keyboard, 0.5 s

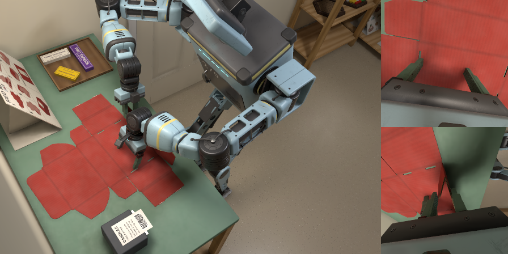R -105 1230 922, 4 95 -30, 78 16 61, 34. L -103 1291 764, -20 97 -17, -62 0 78, 100. Base. Camera 2128, 9 81 58, 99 -11 0

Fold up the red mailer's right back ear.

R> a57 r31 w4 i8 q22 j4 z36
